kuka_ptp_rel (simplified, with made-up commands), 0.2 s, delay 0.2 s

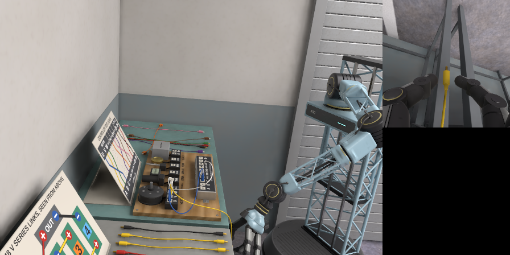R joints -64 94 -50 90 -44 -22 27, 799 300 685, 59 -2 -81, 1 100 -2, 30, tips 0 -28 176, 30 124 157, 0 26 178, -30 124 157. Torso joints 624. Base. Camera 1528 1372 1612, -40 -86 -32, -92 39 8

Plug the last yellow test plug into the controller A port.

PTP_REL {A1 0.06, A2 -0.22, A3 0.10, A4 -0.04, A5 -0.25, A6 0.16, A7 0.05}
GRIP(19.4)
SET_thumb({thumb_x 0.0, thumb_y 2.6, thumb_z 0.0})
SET_middle({middle_x 0.0, middle_y -4.1, middle_z 0.0})
